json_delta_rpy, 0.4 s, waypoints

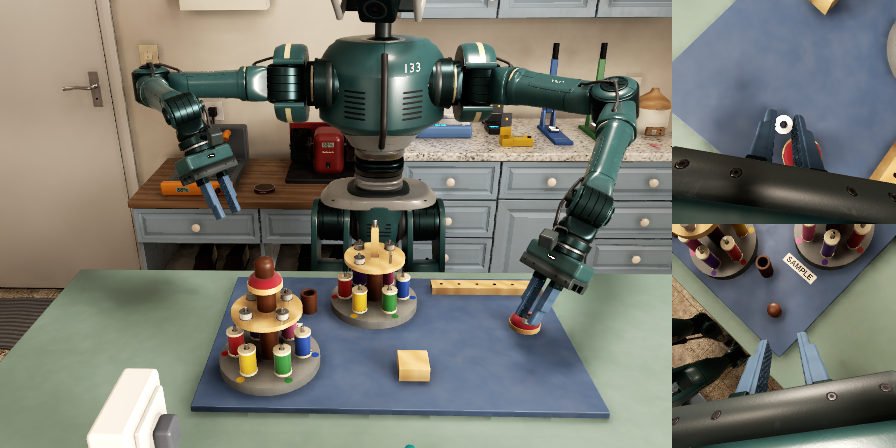R 384 -315 189, 27 39 -88, 82 -57 0, 31. L 570 239 73, 24 -44 -87, -88 -48 0, 18. Base. Camera 1435 -65 643, -91 -3 -42, -3 100 -1

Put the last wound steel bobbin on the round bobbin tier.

{"right": {"position": {"x": -0.1, "y": 0.1, "z": 0.2}}, "left": {"position": {"x": -42.9, "y": -134.2, "z": 86.8}, "rotation": {"roll": 0.0, "pitch": 0.2, "yaw": -24.5}, "grip": 0.00}, "base": {"forward": -0.1, "left": -0.1, "turn_left": 0.0}}
